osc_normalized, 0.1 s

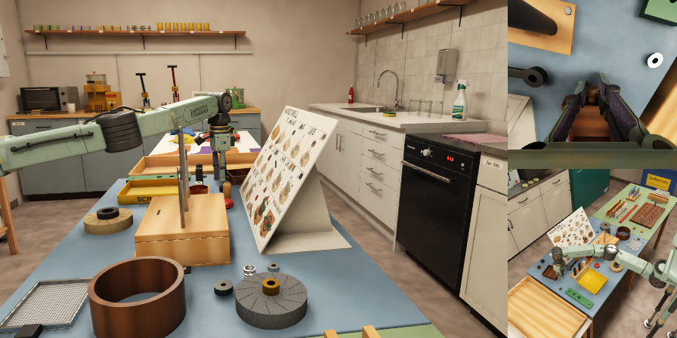R 869 213 26, 0 0 -100, -8 100 0, 18. Base. Camera 683 -918 337, 25 94 -25, 97 -26 -1

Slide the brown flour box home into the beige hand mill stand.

[-0.030, -0.018, 0.107, 0.000, 0.000, 0.000, 1.00, 0.000, 0.000, 0.000]
